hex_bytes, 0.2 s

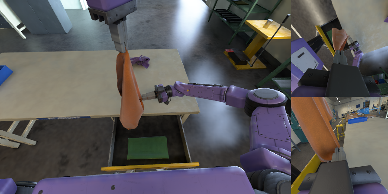R -8 510 364, -97 11 -21, -21 1 98, 2. L -66 167 291, 0 100 0, 54 0 84, 2. Base. Head -3 54. Camera 1475, 0 81 58, 100 0 0

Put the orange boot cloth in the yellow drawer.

800800800800800800FFF800800800800800800FFF800800800800800
